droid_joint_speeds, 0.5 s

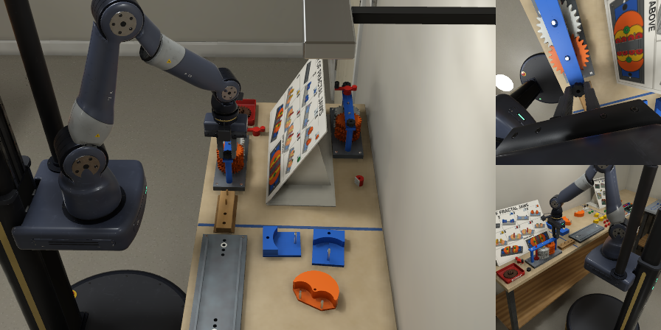R joints -25 28 104 0 48 117, 400 158 924, 0 0 -100, 100 -4 0, 23. Torso joints 505. Base. Camera 527 -1120 2022, -4 75 -67, 100 4 -2

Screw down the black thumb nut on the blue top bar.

[0.01, 0.00, 0.00, 0.01, 0.02, 0.10, 0.87, 0.000, 0.000, 0.000, 0.000]
